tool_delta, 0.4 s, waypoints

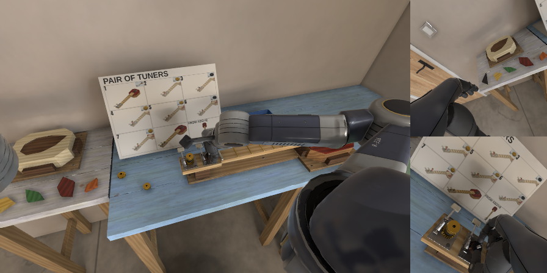R 16 478 417, 0 100 0, -28 0 96, 7, tips 18 31 107, 19 62 108, 6 44 69, -10 40 61, -21 39 55. L -537 302 43, 0 100 0, 53 0 -85, 96, tips 15 12 123, 21 -106 124, 4 -106 125, -13 -107 122, -28 -104 102. Base. Camera 1369, 0 68 73, 100 0 0

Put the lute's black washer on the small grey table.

R501500487500500500493t500507497i501492496m500500496r500500496l500501498 L500500500500500500500
